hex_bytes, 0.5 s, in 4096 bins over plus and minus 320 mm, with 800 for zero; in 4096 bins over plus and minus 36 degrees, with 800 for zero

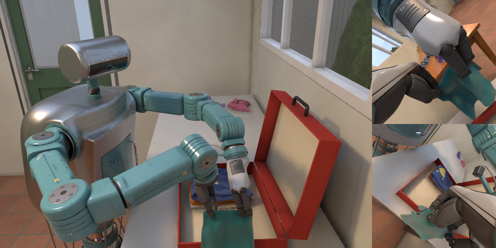R 41 528 667, 19 96 -19, 7 18 98, 5, tips 15 37 124, 21 56 125, 5 58 125. L 130 528 666, 21 97 -12, 4 11 99, 3, tips 18 -39 123, 20 -58 125, 4 -56 124. Base. Camera 749, -2 38 92, 100 5 0

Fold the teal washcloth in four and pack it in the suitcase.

77582797389E665829FFF8008008008027F98018027F780077A80497185C690828FFF800800800800800800800800800800800800
